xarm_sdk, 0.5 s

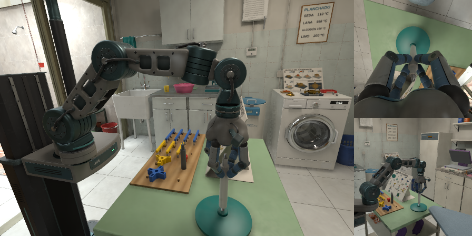R 673 -80 179, -1 1 -100, -85 53 1, 17, tips 0 -17 157, 18 0 157, 0 19 157, -19 0 157. Base. Camera 676 -520 471, -28 91 -30, 96 28 -5
arm.set_servo_cartesian([673.5, -79.9, 179.1, 179.5, 0.1, -121.8])
arm.set_gripper_position(92)
arm.move_thumb(0.0, -16.9, 157.1)
arm.move_index(17.5, 0.0, 156.7)
arm.move_middle(0.0, 19.5, 157.2)
arm.move_ring(-19.1, 0.0, 157.0)
base.move(0.0, 0.0, 0.0)

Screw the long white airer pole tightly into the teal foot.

arm.set_servo_cartesian([674.8, -80.4, 172.4, 179.6, 0.1, -121.3])
arm.set_gripper_position(15)
arm.move_thumb(0.0, -1.2, 149.0)
arm.move_index(-4.3, 0.0, 143.9)
arm.move_middle(0.0, -4.4, 143.3)
arm.move_ring(3.8, 0.0, 144.0)
base.move(0.2, 0.0, 0.0)
